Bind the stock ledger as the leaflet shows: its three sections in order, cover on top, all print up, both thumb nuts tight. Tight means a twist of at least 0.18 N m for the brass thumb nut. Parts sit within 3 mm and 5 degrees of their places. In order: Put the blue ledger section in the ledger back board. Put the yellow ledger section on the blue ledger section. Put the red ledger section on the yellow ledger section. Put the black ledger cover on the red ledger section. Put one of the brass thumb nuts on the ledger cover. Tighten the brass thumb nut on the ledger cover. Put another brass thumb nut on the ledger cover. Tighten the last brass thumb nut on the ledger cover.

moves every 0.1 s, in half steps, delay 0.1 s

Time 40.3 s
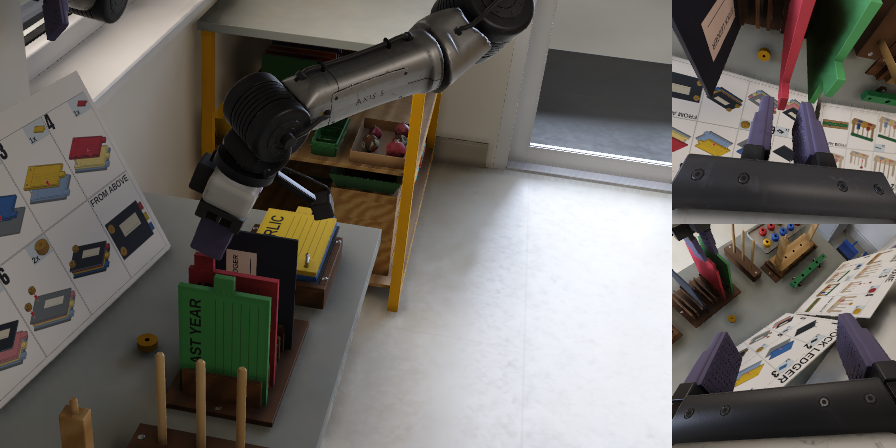C531 R414595515528557423428460444094e411615618 L475647481466594506483500402022e552587530

L488530502
L492520501
L496510501
hold
hold
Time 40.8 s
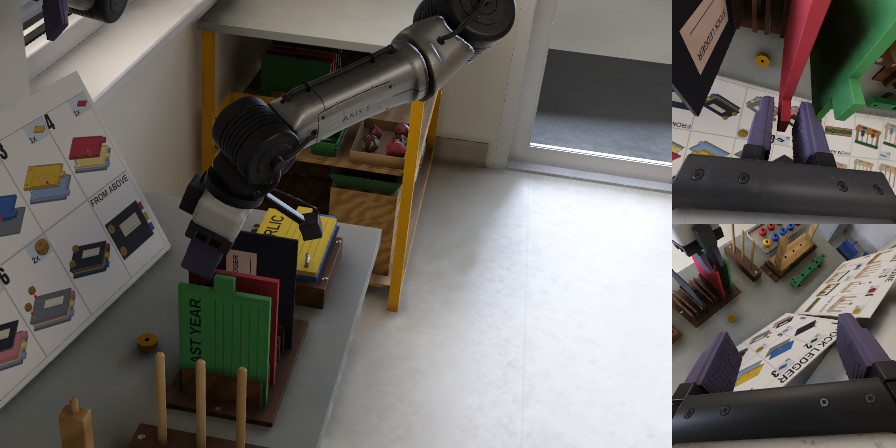C531 R414595515528557423428460444094e411615618 L473654481466594506483500402022e548589531

L500500500500500500478
L500502500
hold
hold
hold
hold
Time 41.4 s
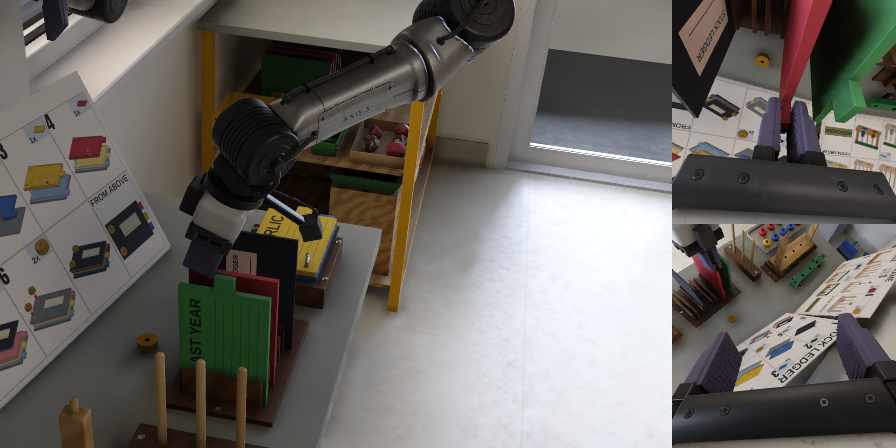C531 R414595515528557423428460444094e411615618 L473654481466594506482499402008e548589531

hold
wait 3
L500482500
L500460500
L500438498
L500424498
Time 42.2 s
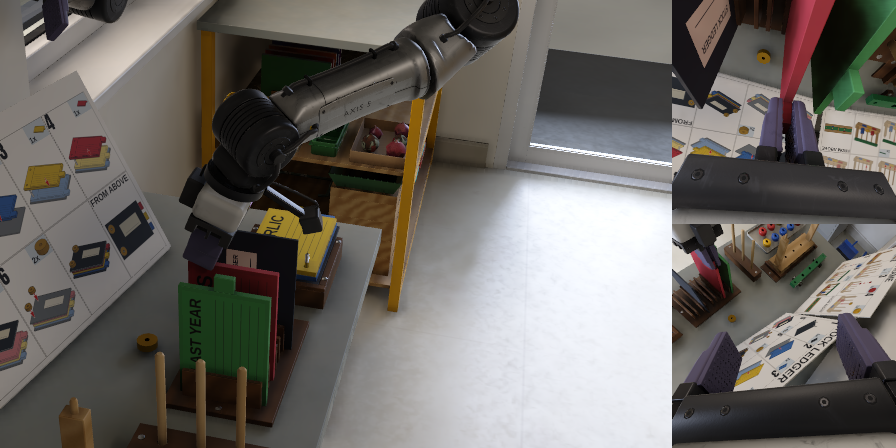C531 R414595516528557423428460444094e411615618 L473651482466594505483499402008e549588530

L500406500
L500396500
L500390500
L500392500
L501390504498500500500
